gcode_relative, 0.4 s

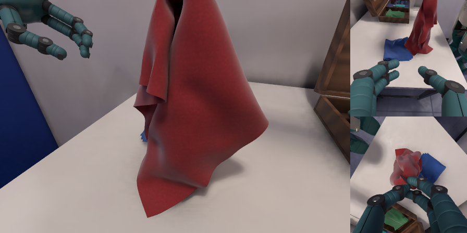R 369 81 230, 1 -1 -100, 75 67 0, 0, tips 0 -5 145, 12 6 148, -12 -5 142. L 417 299 148, -2 -82 -58, -100 2 1, 34, tips 0 26 146, 12 -25 146, -12 -25 147. Base. Head 20 31. Camera 193 31 197, 80 29 -52, 34 -94 0

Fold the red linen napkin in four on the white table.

T1 G91 G1 X1.2 Y2.6 Z3.0 A0.5 B0.0 C-16.5 S0.0
T2 G91 G1 X0.0 Y0.0 Z0.0 A0.0 B0.0 C0.0 S34.6
